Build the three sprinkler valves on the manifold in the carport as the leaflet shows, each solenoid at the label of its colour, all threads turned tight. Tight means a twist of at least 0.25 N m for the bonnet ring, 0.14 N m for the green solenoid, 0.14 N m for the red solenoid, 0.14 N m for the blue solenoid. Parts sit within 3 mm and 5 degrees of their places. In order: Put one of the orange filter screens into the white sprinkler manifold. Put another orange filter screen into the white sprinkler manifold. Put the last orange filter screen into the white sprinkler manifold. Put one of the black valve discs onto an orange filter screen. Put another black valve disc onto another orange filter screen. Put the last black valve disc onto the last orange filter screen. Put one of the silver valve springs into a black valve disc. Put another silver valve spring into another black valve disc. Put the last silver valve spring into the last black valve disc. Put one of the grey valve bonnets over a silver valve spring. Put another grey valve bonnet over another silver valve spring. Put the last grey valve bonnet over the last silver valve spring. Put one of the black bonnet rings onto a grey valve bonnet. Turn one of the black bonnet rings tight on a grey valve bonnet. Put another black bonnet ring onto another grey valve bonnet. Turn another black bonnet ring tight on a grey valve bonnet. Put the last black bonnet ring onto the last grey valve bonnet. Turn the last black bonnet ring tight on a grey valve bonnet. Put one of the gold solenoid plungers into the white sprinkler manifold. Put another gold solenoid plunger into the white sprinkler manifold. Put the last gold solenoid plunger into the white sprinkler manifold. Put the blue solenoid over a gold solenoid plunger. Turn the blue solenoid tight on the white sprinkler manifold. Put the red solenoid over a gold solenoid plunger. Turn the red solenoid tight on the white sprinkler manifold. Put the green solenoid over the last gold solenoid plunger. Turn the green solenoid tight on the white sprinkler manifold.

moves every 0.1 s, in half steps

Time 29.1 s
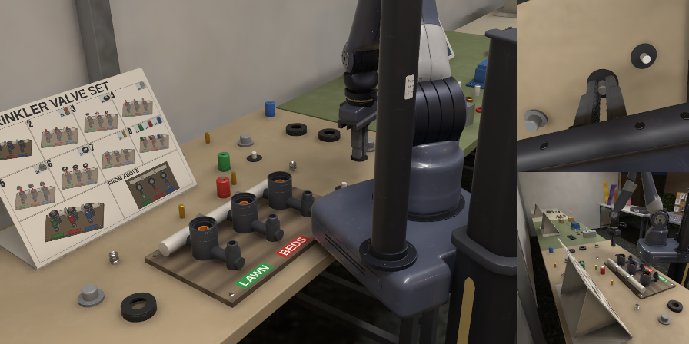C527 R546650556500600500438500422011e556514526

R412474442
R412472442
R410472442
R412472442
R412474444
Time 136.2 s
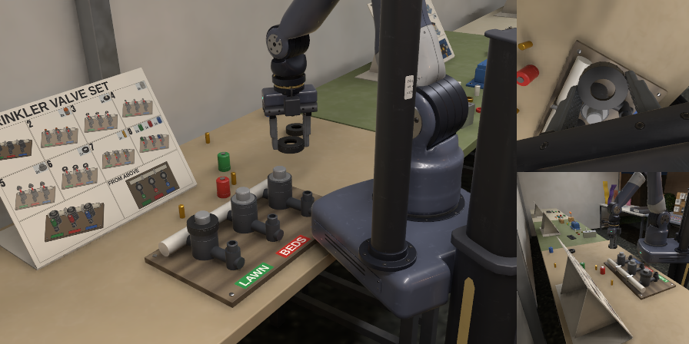C527 R509636542500600501598500518057e544510508

R469484416498428500500
R471490420498432500500
R478504445498452502500
R487514470498472500500
R495512489
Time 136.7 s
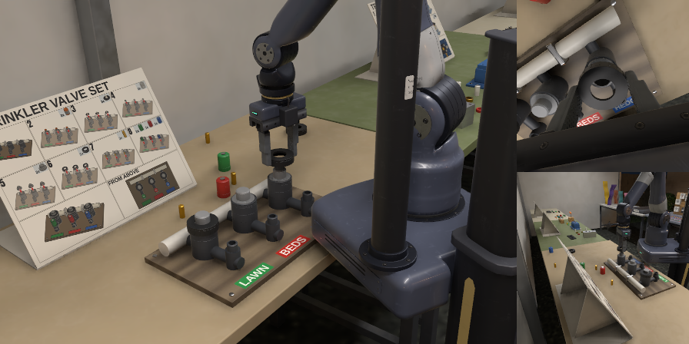C527 R503637527501600500580499560057e544508501

R500504498500498502500
hold
hold
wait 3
R502500502
hold
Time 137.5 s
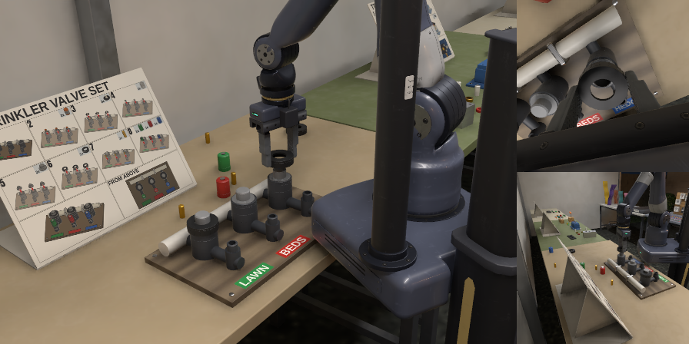C527 R503637527500600500580500560057e543508501

hold
hold
R500510500
R500520500
R500528500
R500530500
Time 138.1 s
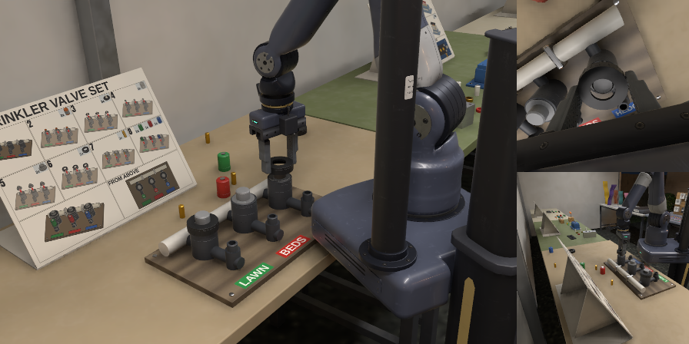C527 R503642527500600500580500560057e540510503

R500524500
R502516500
R502512500
R502510500
hold
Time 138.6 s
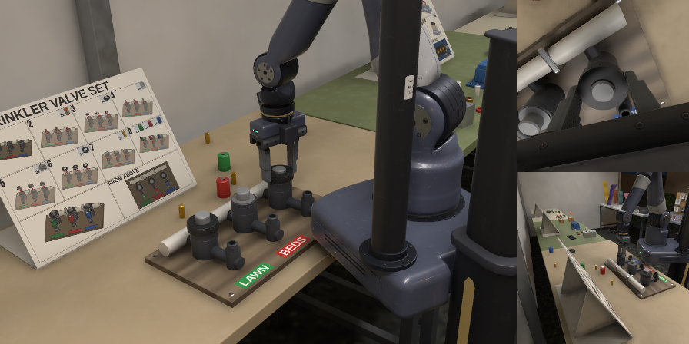C527 R503646527500600500580500560058e536512506

hold
R502502502500540500500
R502502502500580500500
R502502502500600500500
R502502502500608500500
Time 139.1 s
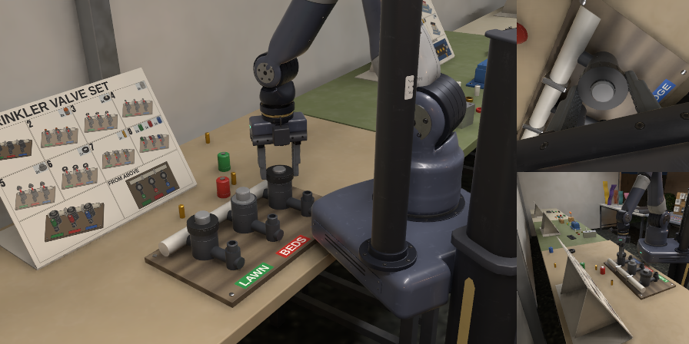C527 R503646527500600500600500505057e535512506

R502502502500610500500
R500502502500612500500
R500502502500612500500
R500502502500612500500
R500502502500612500500
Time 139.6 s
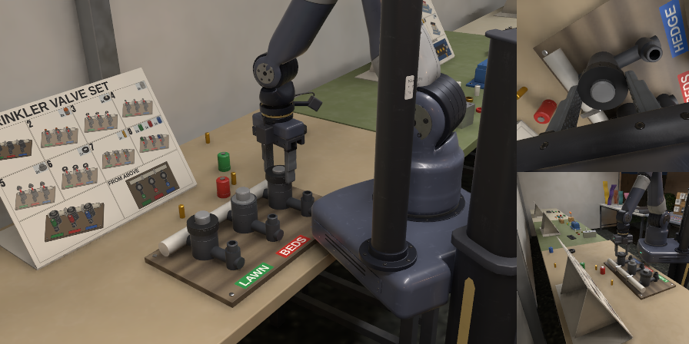C527 R503646527500600500555500417057e535512506

R500502502500612502500
R500502502500612502500
R500502502500612500500
R500502502500612500500
R500502502500610502500
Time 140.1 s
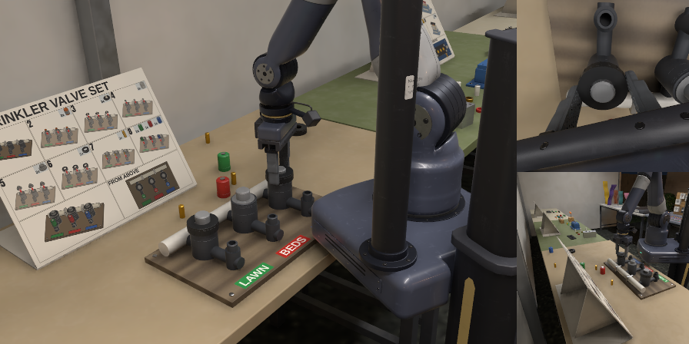C527 R503646527501600500455500411057e535512506

R500502504500612502500
R500502504500612502500
R500502504500612502500
R500502504500612502500
R502502504500612502500
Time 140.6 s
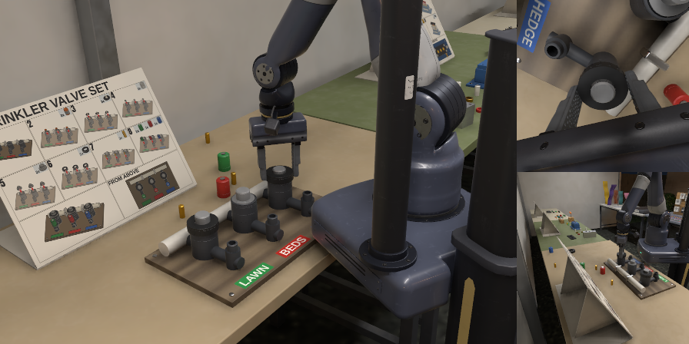C527 R503646527501600500400501494057e535512506

R502502504502610502500
R502502504502612502500
R502502504500612502500
R502502504502612502500
R502502502502610500500
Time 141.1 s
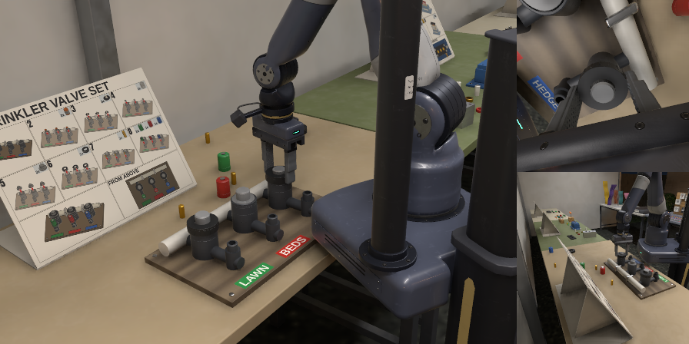C527 R503646527500600499445501583057e535512506

R502502502502610500500
R502502502502612500500
R502502502502606500500
R502502502502594500500
R502502502502556500500
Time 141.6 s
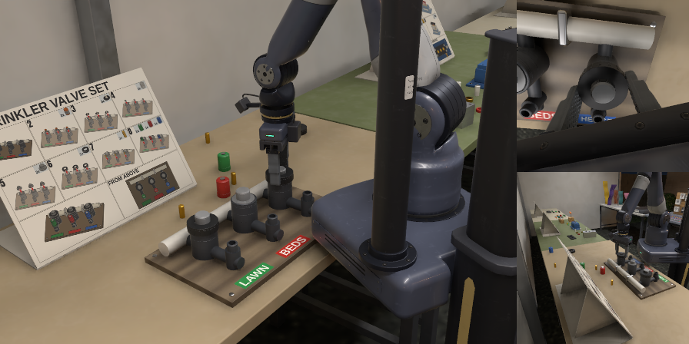C527 R503646527500600500534500594057e535512507

hold
hold
hold
R502500500500500500500
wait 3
R502500500500500500510
hold
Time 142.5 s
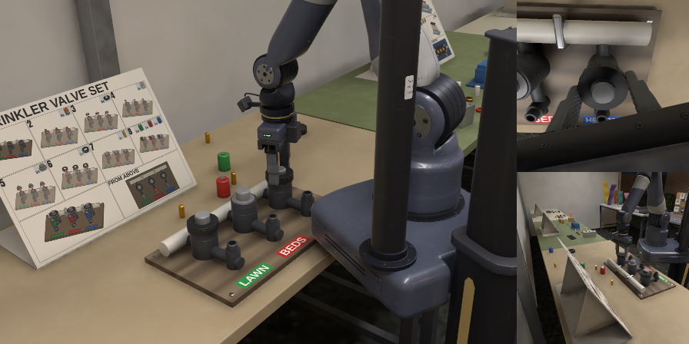C527 R503646527500600500537500593062e535512506

hold
hold
R502500500500484500500
R500500502500442500500
R500500502502406500500
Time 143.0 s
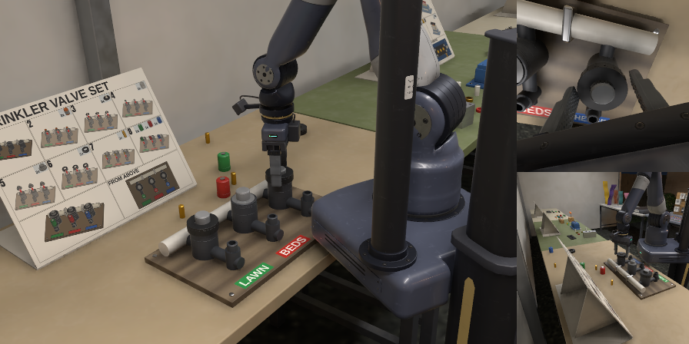C527 R503646527500600500508500600067e535512507

R502500500500392500500
R502500500500392500500
R502500500500388500500
R502500500500388500500
R502498500500388500500
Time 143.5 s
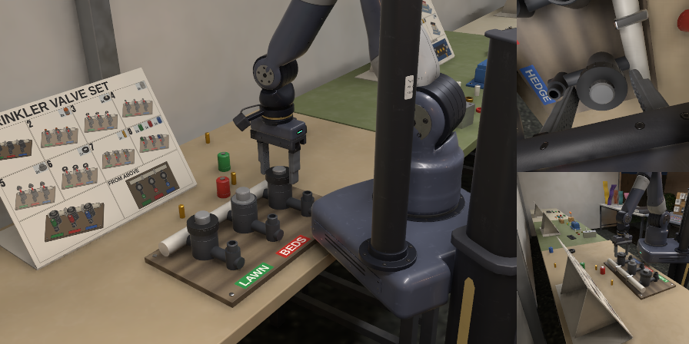C527 R503647527500600500418500557067e534512507

R502498500500390500500
R502500500500392500500
R502500500500392500500
R502500500500392500500
R500498500500390500500
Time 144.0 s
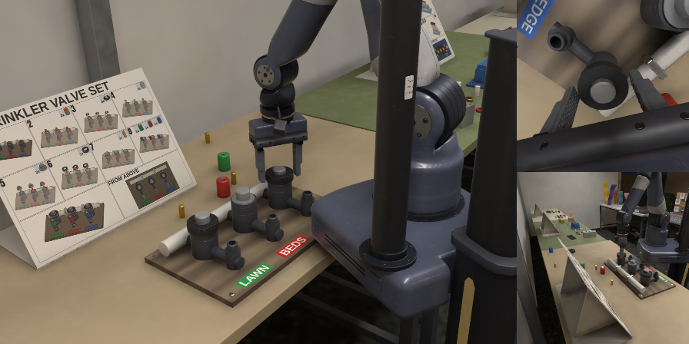C527 R503647527500600500409500459067e535512507

R500498500500388500500
R502500500500390500500
R502500500500390500500
R502500500500390500500
R502498500502390500500
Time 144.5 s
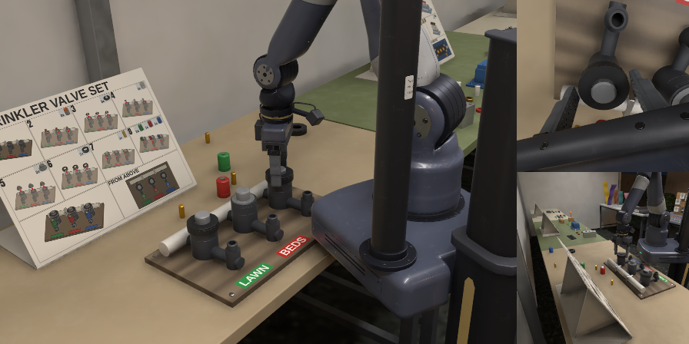C527 R503647527500600500491500400067e535512507

R502500500502390500500
R502500500500390498500
R502500500500392498500
R500498500500390500500
R502498498500408500500
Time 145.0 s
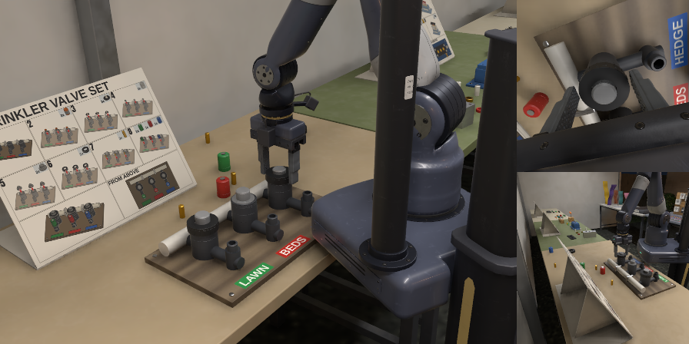C527 R503647527500600500580500440067e534512507

R502498500500450500500
R502500500
hold
R502500500500500500483
hold
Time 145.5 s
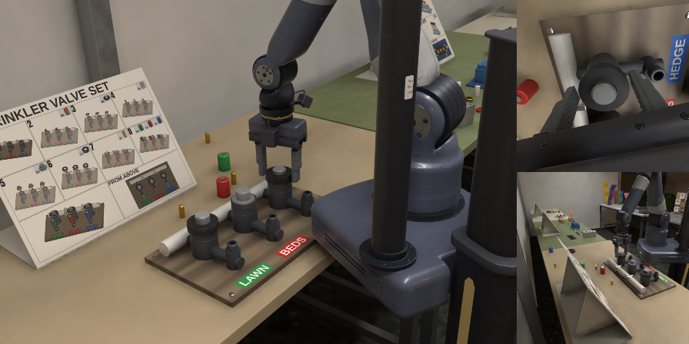C527 R503647527501600500588499452062e534512507

hold
hold
hold
hold
R500498500500518502490
R500498500500560502500
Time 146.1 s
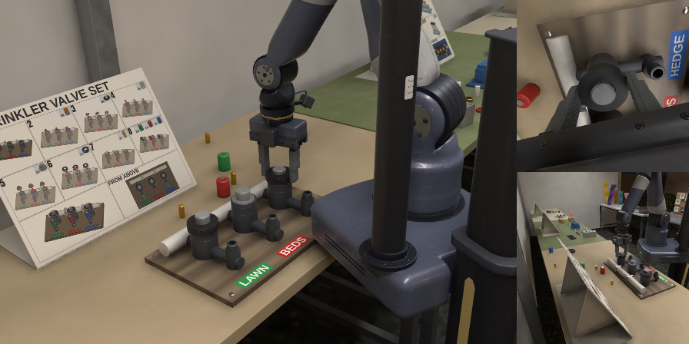C527 R503647527501600500582499442058e534512507

R500500500500594502500
R500500500502608502500
R500500502502610500500
R500500502502610500500
R498500502502612502500
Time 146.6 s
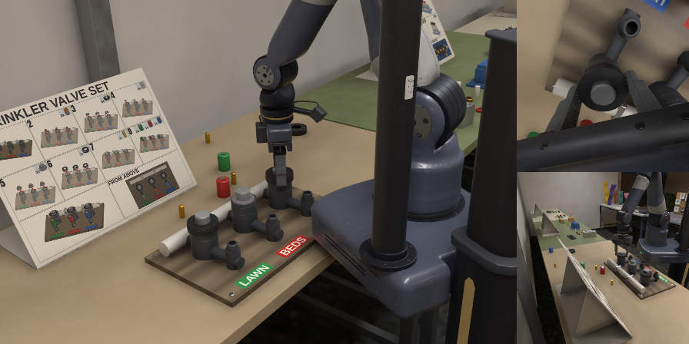C527 R503647527501600499494499400058e534512507

R498500502502612502500
R498500504502610500500
R500500504502610500500
R500500504502612500500
R500500504502610500500
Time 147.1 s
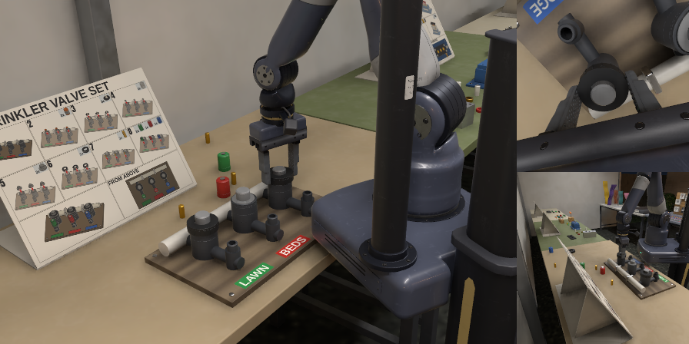C527 R503647527500600499410500456058e534512507

R500500504502612500500
R500500504502610500500
R500500504502610500500
R502500504502610500500
R502500504500612500500
